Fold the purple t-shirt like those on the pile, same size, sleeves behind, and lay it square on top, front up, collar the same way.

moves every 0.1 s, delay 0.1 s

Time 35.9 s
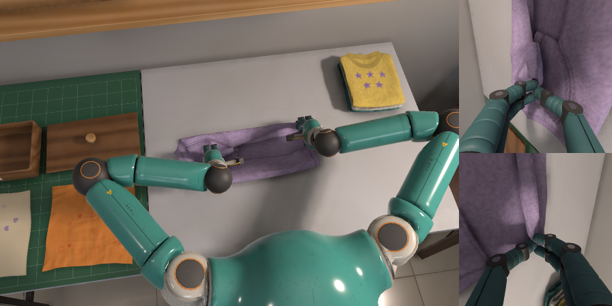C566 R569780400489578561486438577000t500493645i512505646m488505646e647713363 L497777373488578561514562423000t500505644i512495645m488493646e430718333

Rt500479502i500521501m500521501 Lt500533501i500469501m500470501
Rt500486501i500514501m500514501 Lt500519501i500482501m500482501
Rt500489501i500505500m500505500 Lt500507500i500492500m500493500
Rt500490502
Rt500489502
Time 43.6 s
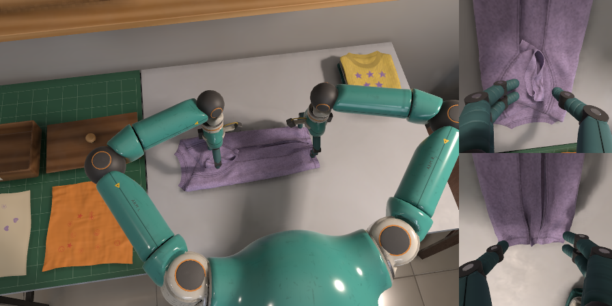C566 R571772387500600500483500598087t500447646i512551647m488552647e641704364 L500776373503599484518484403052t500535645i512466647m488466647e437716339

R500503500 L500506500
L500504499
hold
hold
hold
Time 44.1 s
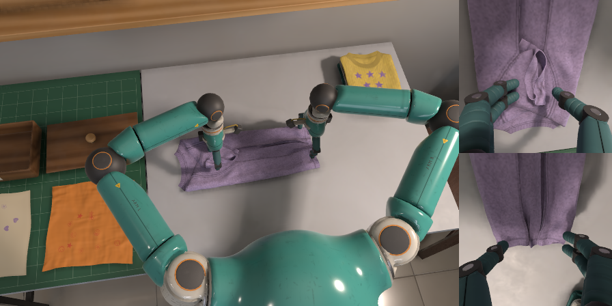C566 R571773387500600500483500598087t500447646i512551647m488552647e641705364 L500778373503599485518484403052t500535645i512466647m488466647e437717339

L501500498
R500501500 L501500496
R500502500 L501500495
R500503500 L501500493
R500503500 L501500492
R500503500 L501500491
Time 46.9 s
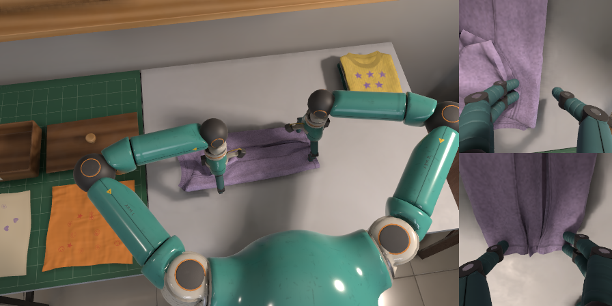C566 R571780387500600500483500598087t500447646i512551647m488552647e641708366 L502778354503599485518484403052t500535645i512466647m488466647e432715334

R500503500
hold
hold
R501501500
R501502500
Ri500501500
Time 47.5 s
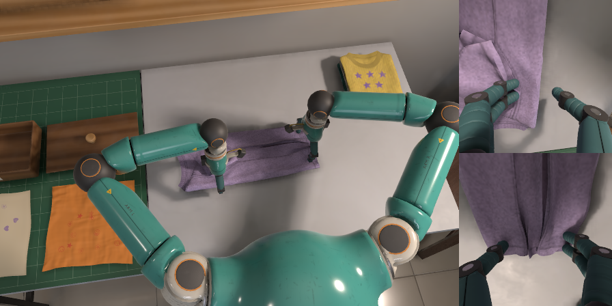C566 R571781387500600500483500598087t500447646i512552647m488552647e641708366 L502778354503599485518484403052t500535645i512466647m488466647e432715335

R500501500
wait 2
Rt500497499i500504500m500503500
R500501501t500487499i500514500m500513500
R500502502t500483498i500518499m500517499
R500502502t500484499i500516499m500516499
R500502502499499500500t500490498i500510498m500510498
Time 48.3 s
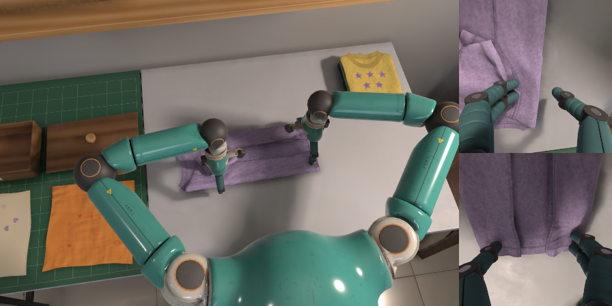C566 R571781387500600500483500598119t500431644i512568646m488568646e641708366 L502778354503599485518484403052t500535645i512466647m488466647e432715335

R499501503t500495499m500505499
R499501502m500501500
R500501502t500502501i500499500m500497501
R500501502t500511503i500494502m500494502
R499501502t500523505i500485505m500485504
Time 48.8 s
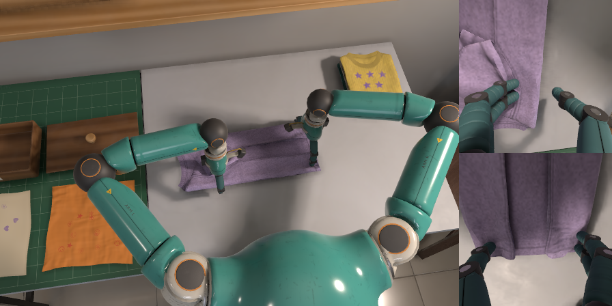C566 R571781388500600500482500598124t500429644i512571645m488570646e640709366 L502778354503599485518484403052t500535645i512466647m488466647e432715335

R499502502t500534503i500475505m500476504
Rt500538500i500471504m500471504
R501504501t500528499i500479502m500481502
Rt500512499i500490500m500492500
Rt500496500i500498499m500501499
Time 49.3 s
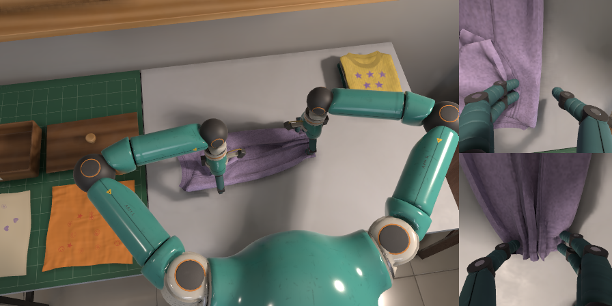C566 R570780389500600500482500598060t500468647i512546650m488543651e640709366 L502778354503599485518484403052t500535645i512466647m488466647e432715334

Rt500488500i500503498m500506498
Ri500503498m500505498
Rt500501498i500493497m500494497
Rt500503498i500493498m500494497
Rt500502499i500495499m500496499
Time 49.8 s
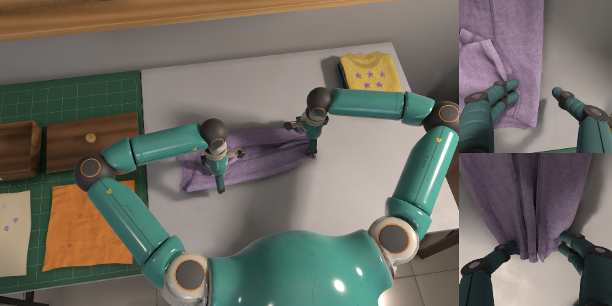C566 R570781389500600499482501598063t500462645i512543647m488541647e640709366 L502778354503599485518484403052t500535645i512466647m488466647e432715335

Rt500503500i500496500m500498500
Rt500502500
R500500500t500501500i500498500
Rt500501500i500498500
hold
R500500499
R500499499
hold
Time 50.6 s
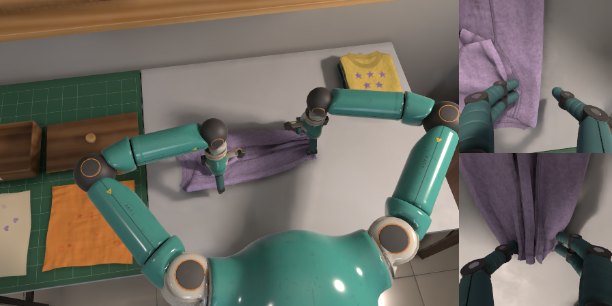C566 R570781389500600499482501598060t500463645i512540646m488540647e640709366 L502778354503599485518484403052t500535645i512466647m488466647e432715335

hold
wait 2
Rt500493502i500506501m500506501
Rt500481502i500516501m500517501
Rt500475500i500523500m500523500
Rt500476498i500519499m500519499
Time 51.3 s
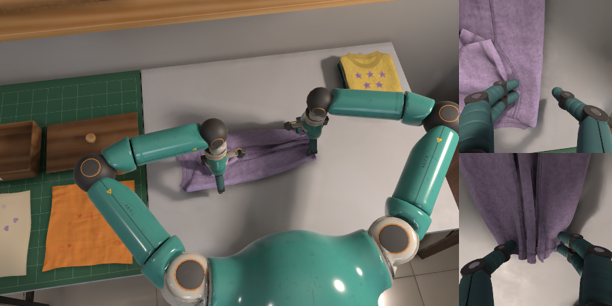C566 R570781389500600499482501598081t500452647i512550648m488550648e640709366 L502778354503599485518484403052t500535645i512466647m488466647e432715334

Rt500481497
Rt500487497m500504499
Rt500497499
Rt500503501
Rt500505502
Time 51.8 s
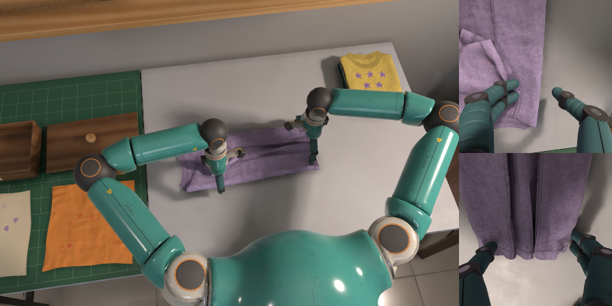C566 R570781389500600499482501598118t500430644i512565647m488565647e640709366 L502778354503599485518484403052t500535645i512466647m488466647e432715334

Rt500503501
hold
Rt500501500
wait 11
R500496500
R500493500
R500490500501501500500
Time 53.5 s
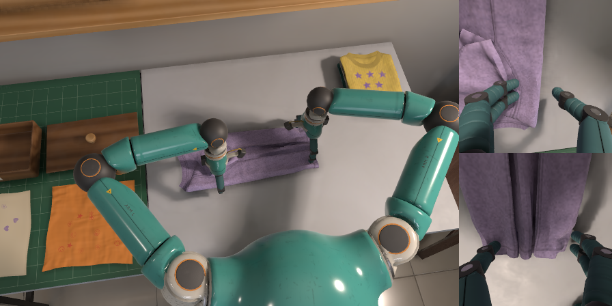C566 R570779389500600499482501598113t500434645i512565647m488565647e640708366 L502778354503599485518484403052t500535645i512466647m488466647e432715335

R499488500
R499489500
R500491501
hold
hold
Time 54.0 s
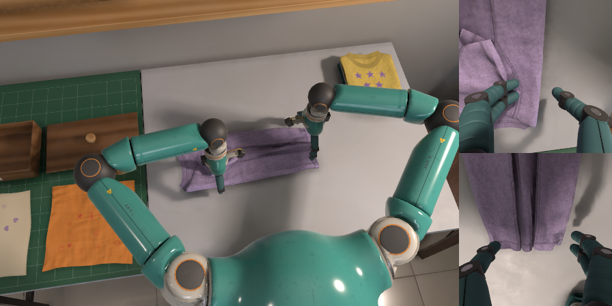C566 R570774389500600500483500598113t500434645i512565647m488565647e640706365 L502778354503599485518484403052t500535645i512466647m488466647e432715335

hold
R500500498t500508500i500492500m500492500
R499500495t500512500i500488500m500488500
R499500494i500488500m500489500
R499500494t500507500i500495500m500496500
R499500495500500501500t500503500i500499500
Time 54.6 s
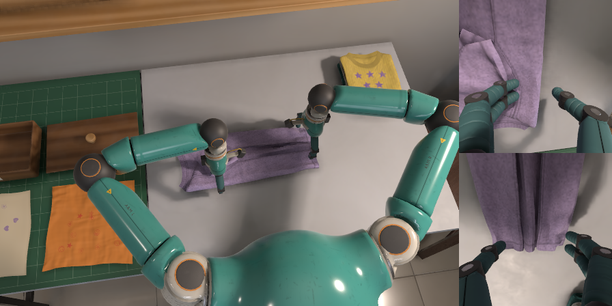C566 R570774387500600500483500598091t500445646i512553647m488553647e641706365 L502778354503599485518484403052t500535645i512466647m488466647e432715335

R499500495t500502501i500493500m500493500
R499502496t500497500i500497500m500497500
R498504497t500501500i500499500m500499500
R499505498t500515499i500490500m500490500
R499504499t500503500i500501500m500500499
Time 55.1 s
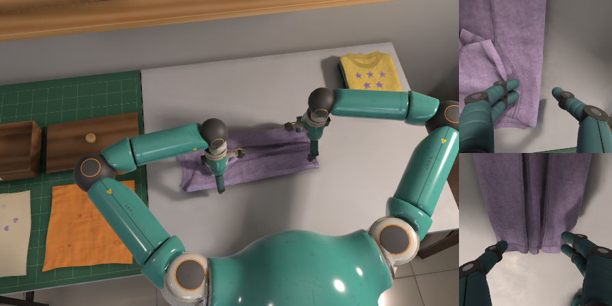C566 R569775385499600500482500598086t500447646i512549647m488550647e641707365 L502778354503599485518484403052t500535645i512466647m488466647e432715334

R500503500m500502500
Rt500494500m500505500
hold
hold
R500501500
R500503500
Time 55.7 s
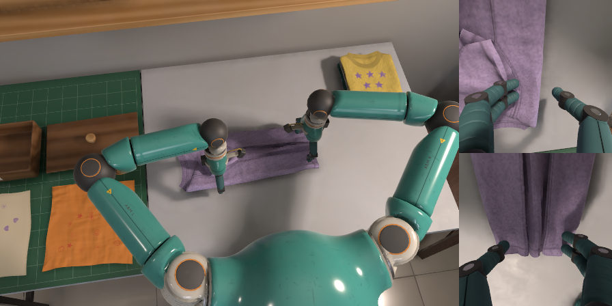C566 R569776385499600500482500598084t500449646i512550647m488550647e641707365 L502778354503599485518484403052t500535645i512466647m488466647e432715335

R500504500
R500505500500499499500
R500506500
R500506500
R500505500
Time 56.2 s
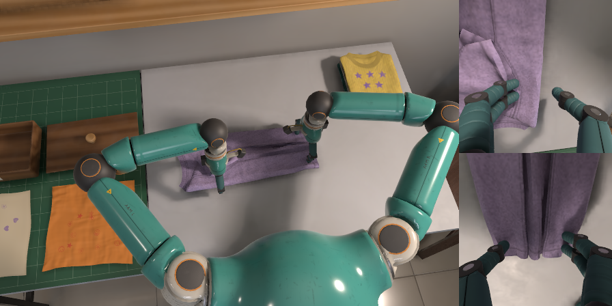C566 R569779385500600500482500598084t500449646i512550647m488550647e640708366 L502778354503599485518484403052t500535645i512466647m488466647e432715335

R500504500
hold
hold
hold
R500500501t500492500i500508500m500509500
R499500502t500483499i500519499m500520499
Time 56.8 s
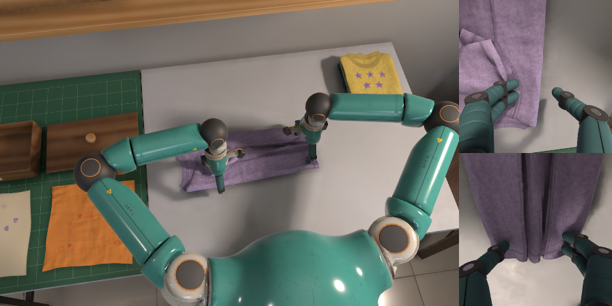C566 R569780385500600500482500598088t500447646i512552647m488552647e640709366 L502778354503599485518484403052t500535645i512466647m488466647e432715335

R499501502t500486500i500521499m500521499
R500501502t500491500i500517498m500516498
R500500502m500509498
R500500502t500499500m500499500
R499500502i500495501m500494501
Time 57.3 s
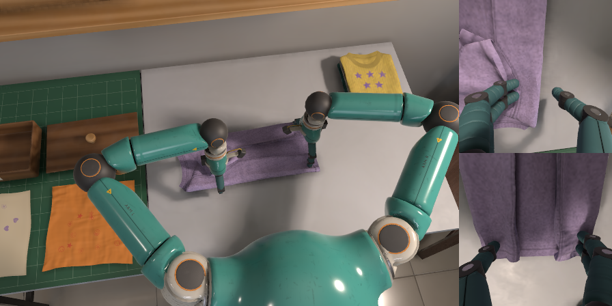C566 R569780386500600500482500598125t500432646i512574645m488574645e640709366 L502778354503599485518484403052t500535645i512466647m488466647e432715335

R499500502t500504500i500496502m500496502
R500500502t500512501i500491503m500492503
R500500502t500521502i500485504m500486504
Rt500529501i500477504m500478504
R500500501t500524500i500480503m500480503
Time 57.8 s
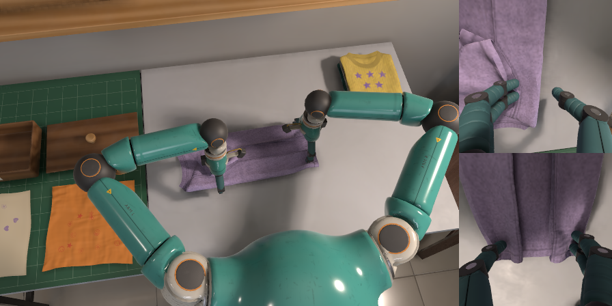C566 R569780387500600500482500598089t500452648i512559649m488558650e640709367 L502778354503599485518484403052t500535645i512466647m488466647e432715335

R500501501t500511499i500489501m500490501
Rt500497500i500499500m500500499
R500502500499500500500t500490500i500504499m500505498
Rt500491499i500504498m500506498
Ri500503498m500504498
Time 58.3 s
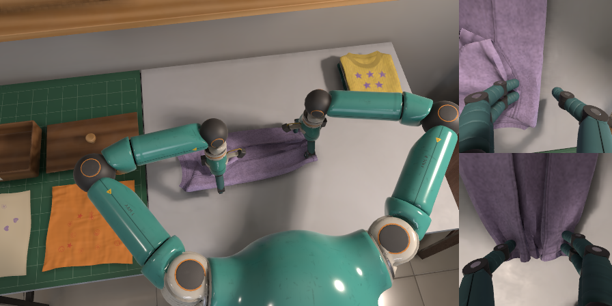C566 R569780387500600500482500598079t500456647i512552650m488552649e639709367 L502778354503599485518484403052t500535645i512466647m488466647e432715335

Ri500502498m500502498
Ri500501498
hold
Rt500498499
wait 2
R500499500t500499500i500501500m500501499
Rt500499500
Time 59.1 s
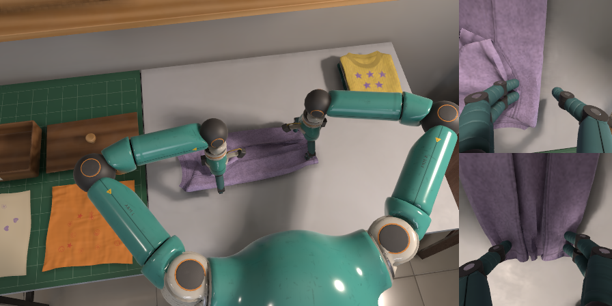C566 R569780387500600500482500598084t500452645i512554647m488553647e639709367 L502778354503599485518484403052t500535645i512466647m488466647e432715335

R500499500
hold
Rt500499500
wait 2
Rt500498500i500501500m500501500
Rt500491501i500506500m500506500
Rt500484501i500513500m500513500
Rt500480500i500514500m500515500
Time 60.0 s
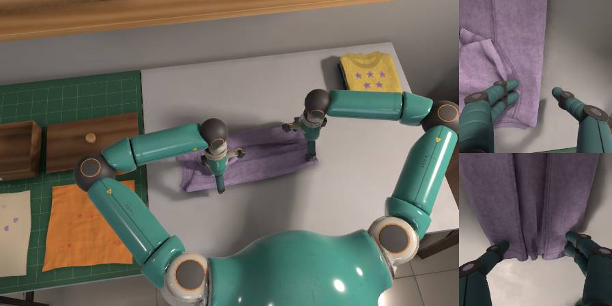C566 R569780387500600500482500598101t500443646i512560647m488560647e639709367 L502778354503599485518484403052t500535645i512466647m488466647e432715335

hold
Rt500492499
hold
Rt500499500i500501500
hold
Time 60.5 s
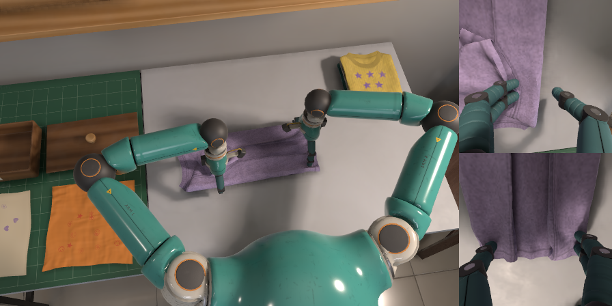C566 R569780387500600500482500598126t500428646i512571647m488571647e639709367 L502778354503599485518484403052t500535645i512466647m488466647e432715335

Rt500501500
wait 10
R500494500t500506500i500494500m500493500 L500494500t500494500i500507500m500507500
R500488500t500512500i500489500m500488500e500492498 L500489500t500498500i500501500m500501500
R500483500i500489500m500488500e500489497 L502488502501498500500t500491499i500507499m500507499
R500483500t500508500i500490500m500489500 L504491505502495500500t500497500i500504500m500504500
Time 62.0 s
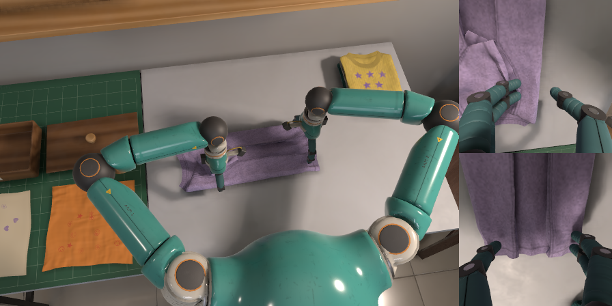C566 R569776387500600500482500598104t500439646i512561647m488560647e640706366 L502774355503599485519485403045t500531645i512470647m488469647e432713334

R500489499500497500500t500505500i500489500m500488500 L507491507503492501500t500496500i500505500m500505500
R501495498500494500500t500505500i500489500m500488500 L508490509504491502500t500496500i500504500m500504500
R501498498500492500500t500506500i500489500m500488500 L509489510504490502500t500498500i500501500m500502500
R501498497500492500500t500507500i500489500m500488500 L510489510505489501500t500487496i500511497m500511497
R501498497500490500500t500508500i500489500m500488500 L512489511506488502500t500498500i500502500m500502500
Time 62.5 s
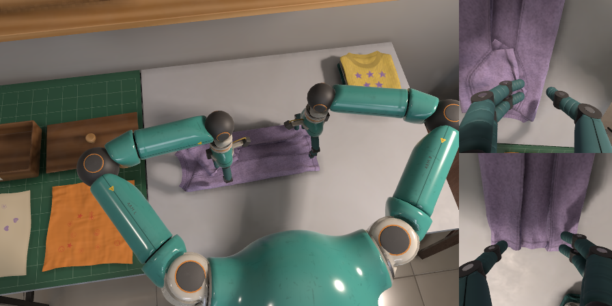C566 R569772386500600500471500596079t500448646i512545647m488542647e640705365 L507769360503600493536493407030t500523644i512476646m488477646e436710337

R501497496500489500500t500508500i500489500m500488500 L513490513505487502500t500491498i500507498m500507498
R501497496500488500500t500509500i500488500m500488500 L515494514504486502500t500504502i500497501m500497501
R500498496500487500500t500509500i500488500m500488500 L516497515503486501500
R500498496499486500500t500509500i500488500m500495500 L517498517502486500500
R501497495499485500500t500511500i500494500m500495500 L518499518500485500500e520497512
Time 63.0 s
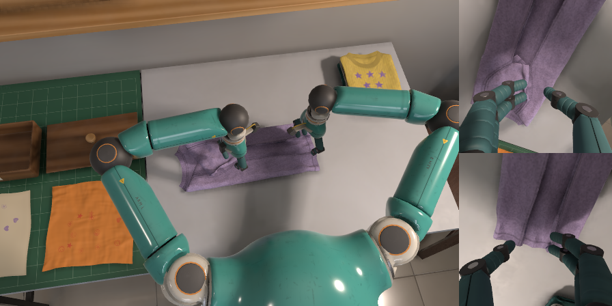C566 R569771384500600500450500586049t500461646i512528647m488526647e641705365 L515765368500600500559500419028t500523645i512478646m488478646e444707343

R501497495500484500500t500512500i500495500 L520499519500485500500e523494512
R501498494500483500500i500498500m500499500 L521498520500485500500e524496512
R501499494500483500500t500513496i500489497m500489497 L522499521500484500500
R501499494500483500500t500504500i500499500m500499500 L523499521501484500500
R501499494500482500500t500502500 L524499521501483500500
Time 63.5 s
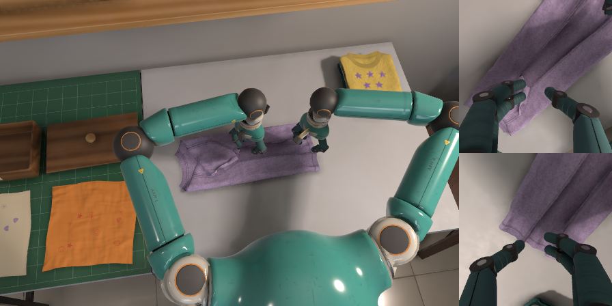C566 R570770381500600500425500567024t500477644i512519646m488519646e642705364 L527765379500600500580500440029t500523645i512477646m488477646e458706349

R501499494500482500500i500504501e502497498 L524499520500483500500
R501500494500483500500 L524499520500484499500
R501500494501484500500 L524500519501484499500
R501501494501484499500 L524500518501484500500
R501501494501484499500 L524500516500484500500
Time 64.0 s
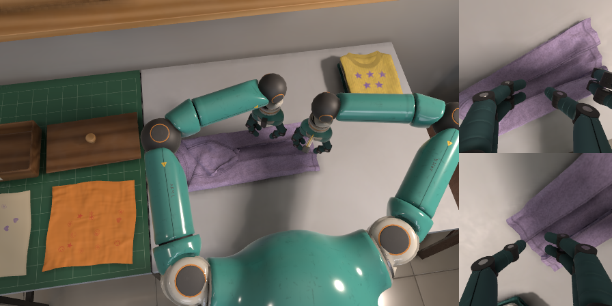C566 R570770378500600502408500540029t500476645i512522647m488523647e644705363 L540765389500600500594500467029t500523645i512477646m488477646e474706354

R501501494501484500500 L523500514500485500500
R501501494501485500500 L522500513501486500500
R501501494501486500500 L521502511501487500500
R501502495500486500500 L521505510500488500500
R500502495500487500500 L521507509500489500500
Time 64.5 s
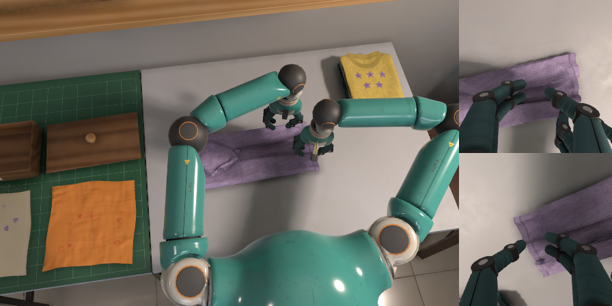C566 R571770375500600503401499512029t500476645i512523647m488523647e645706363 L552766396500600500600500493029t500523645i512477646m488477646e489708355

R500502495501488500500 L520507507501490500500
R501502495501489500500 L518508506501491500500
R501502496501489500500 L517508506500491500500
R500502497500490500500e500497499 L515508505500492500500
R500502496500492500500 L514508504500493500500
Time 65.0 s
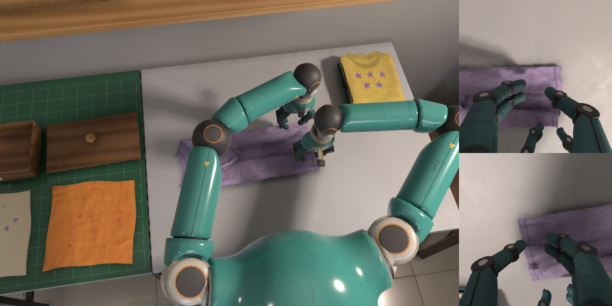C566 R571771372499600505400500491029t500476645i512523647m488523647e646706362 L562770399500600500599500510029t500523645i512477646m488477646e502711354

R500501496500493500500 L512507503500494499500
R501501497500494500500 L510506502500495499500
R500501499500496500500 L506503501501497500500
hold
hold
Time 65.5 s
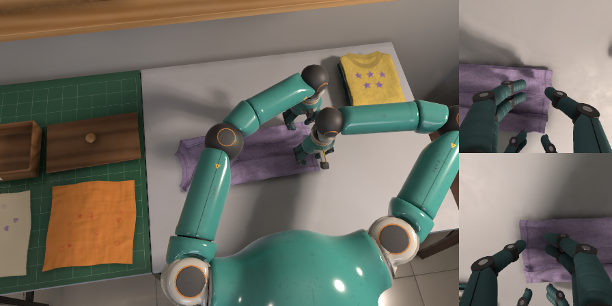C566 R571772371499600505402500482029t500476645i512523647m488523647e646706362 L566772400500600501598500518029t500523645i512477646m488477646e507713354

hold
R500501500 L500501500
R500503500 L500503500
R500505500499500499500 L500506500
R500507500 L501507500
R499507500 L501508500499500500500
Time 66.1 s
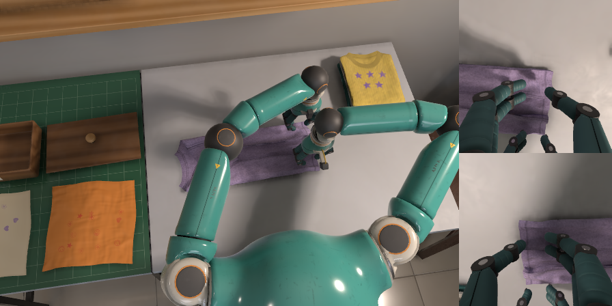C566 R571774371499600504402500482029t500476645i512523647m488523647e645707363 L566774400500600501598500517029t500523645i512477646m488477646e507714354

R499508500499500500500 L501508500
R500508500498500500500 L501509500
R500508500 L501508501
R499507499499500499500 L500508501
R499506499499500499500 L500507500
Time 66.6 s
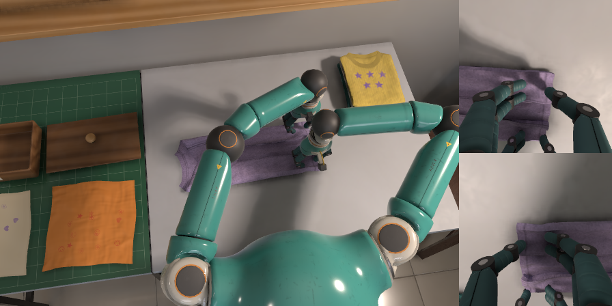C566 R571778371500600502402500482029t500476645i512523647m488523647e644709364 L566778400500600500598500517029t500523645i512477646m488477646e508717354

R499505500499500500500 L500506500
R500504500499500500500 L500504500
L500502500
R500501500 L500501500
hold
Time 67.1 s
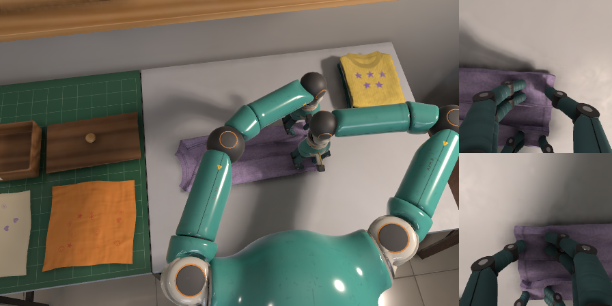C566 R571780371501600500402501482029t500476645i512522647m488523647e644710364 L566781400500600500598500517029t500523645i512477646m488477646e508718354

hold
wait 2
R500501500 L500502500
R500503500 L500503500
R500503500 L500504500
R500503500i500501500 L500503500
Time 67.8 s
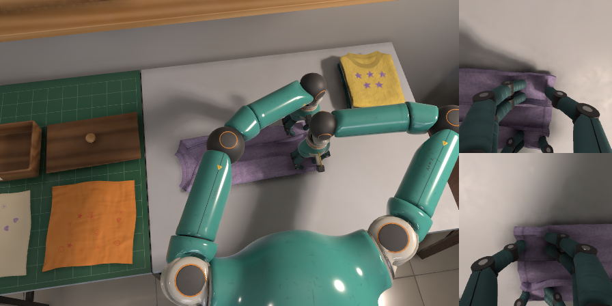C566 R571781371501600500402501482029t500476645i512522647m488522647e644710364 L566782400500600500598500517029t500523645i512477646m488477646e508718354

L500503500
L500504500
R501503500m500501500 Lt500501501i500500501m500500501
Ri500502500
hold
Ri500502501 Lt500502500
Ri500502501
Rm500502500 Lm500499500
Rm500502501 Li500499500
Rt500499501i500503501
Lm500498501
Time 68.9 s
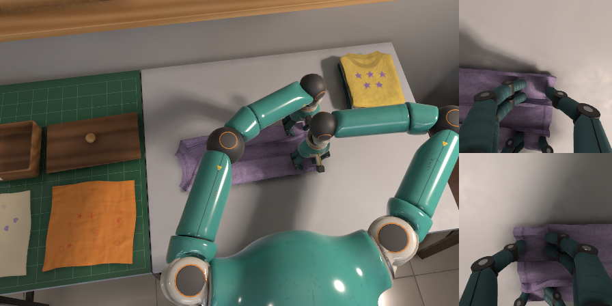C566 R571781371500600501402500482030t500476646i512523646m488523646e644710364 L566782400500600500598500517029t500524645i512477646m488477646e508718354

hold
R500503500t500505500i500497501m500496501 L500503500t500496500i500504500m500504500
R499503500t500506500i500496501 L498503500
R498503500i500496500m500495500 L497503500i500505500m500505500
R497503500t500506500i500495500m500494500 L497503500t500496500i500505500m500504500
R497503500t500506500i500495500m500494500 L497503500i500504500m500504500
R498503500t500506500i500496500m500495500 L497504500t500496500i500505500m500504500
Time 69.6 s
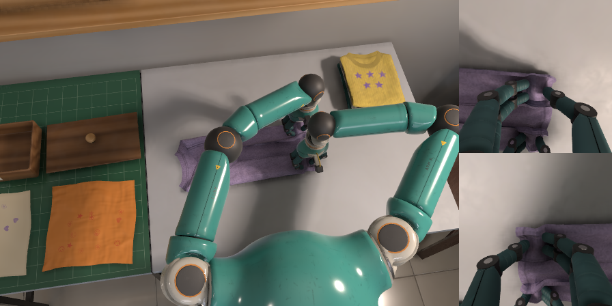C566 R569781371500600501402500482015t500484646i512516646m488516647e643711365 L565782400500600500598500517019t500519645i512483646m488483646e506718354

R498503499t500506500i500496500m500495500 L497504499t500496500i500505500m500504500
R498503499t500506500i500496500m500495500 L497503499m500504500
R497503500t500506500i500496501m500495500 L496504500t500496500i500505500m500504500
R497503500t500506500i500496501m500494500 L496504500t500496500i500505500m500504500
R498503499t500501499i500495500m500494500 Lt500496500i500505500m500504500
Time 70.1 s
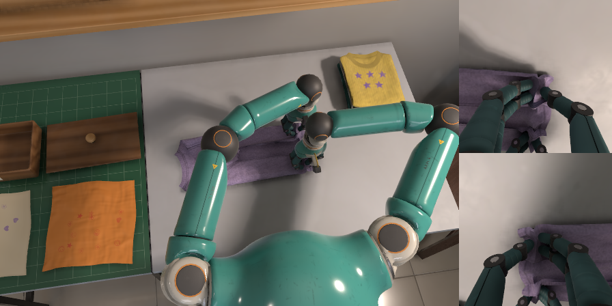C566 R568781370501600501402501482004t500489647i512511647m488511647e641711366 L564782400500600500598500517009t500515645i512489647m488489646e504718355

Ri500494500m500493500 L498504499t500496500i500505500m500504500
R499503500i500493499m500492499 Lt500501500i500505500m500504500
Ri500493499m500492499 L499504500t500501500i500506500m500504500
Ri500493499m500498499 Li500506500m500505500
Rt500503499i500493499 Li500507499m500505500
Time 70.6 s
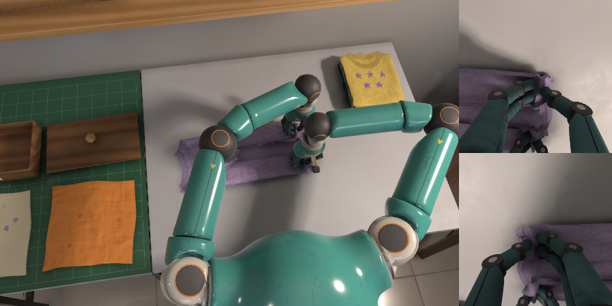C566 R567780370500600501402501482003t500486647i512507648m488506648e641711366 L563782400500600500598500518006t500516646i512494648m488492647e503718355

Rt500514494i500490495m500488494 L501504500m500506500
Rt500525487i500482490m500479490 L501504500m500506500
Rt500535477i500474483m500471483 Lt500494498i500505498m500505498
Rt500535478i500474484 Lt500481492i500515493m500514493
Ri500475485 Lt500470484i500523487m500522487
Lt500467480i500527483m500525484
hold
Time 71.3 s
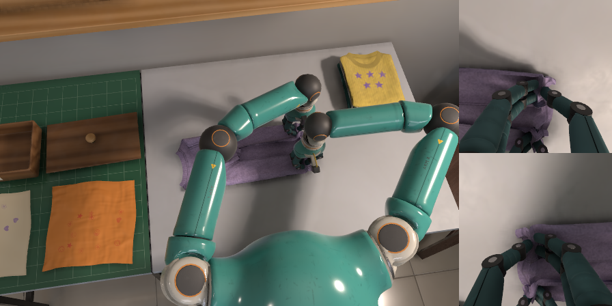C566 R567781370500600501402501482001t500487646i512505647m488505647e641711366 L563782400500600500598500518000t500514645i512499646m488497646e503718355

Li500526484
Lm500524486
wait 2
R501497500 L500497500
R500491500 L500491499499499499500
R499487500499500499500 L499487499
R498485499 L498486500500500499500
R497484499500500498500 L497484500501500498500
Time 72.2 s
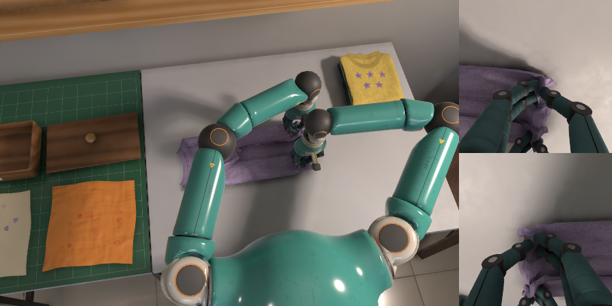C566 R567776370501600500402501482000t500487646i512505647m488505647e640709366 L563777400501600500598499518000t500514645i512499646m488497646e502715355

R496484500501501498500 L496483499
R493482500501500498500 L494481499500500498500
R492480499500500498500 L493480499500500498500
R490479498500500498500 L490480498500500498500
R488479498501500497500 L488480497500500498500
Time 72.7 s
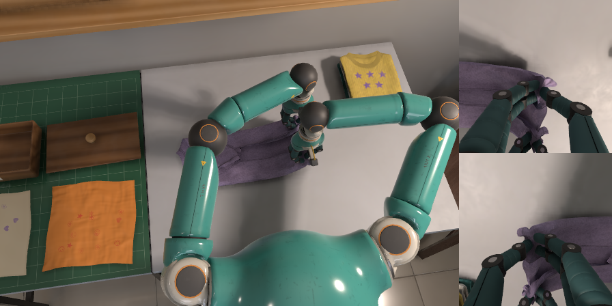C566 R564765370505600500402505482000t500487646i512505647m488505647e635704368 L559767399505600501598495518000t500514645i512499646m488497646e496710355

R486479498501500497500 L485479498500500497500
R483480497500500498500e478487504 L483479498500500497500
R481481497500500498500e477485503 L482480497500500498500
R480482497501500497500 L480481496501500498500
R479483497501500497500 L479483496501500497500
